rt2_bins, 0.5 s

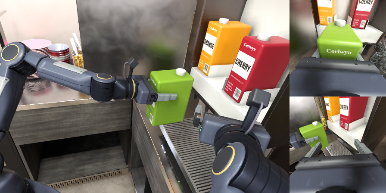R 381 -375 413, 94 19 -29, 20 -98 0, 110. L 519 -181 344, 73 -67 -16, -68 -74 -1, 78. Camera -23 -356 688, 75 36 -56, 48 -87 8

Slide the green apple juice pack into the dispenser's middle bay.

0 128 128 128 128 128 128 0 141 103 193 126 129 125 98
